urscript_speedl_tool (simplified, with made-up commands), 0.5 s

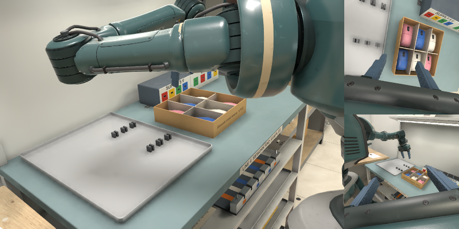R 568 132 747, -100 7 2, 0 -38 93, 110. L 15 252 822, -10 90 42, 64 -26 73, 66. Base. Camera 455, -3 41 91, 100 7 0

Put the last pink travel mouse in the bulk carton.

halt
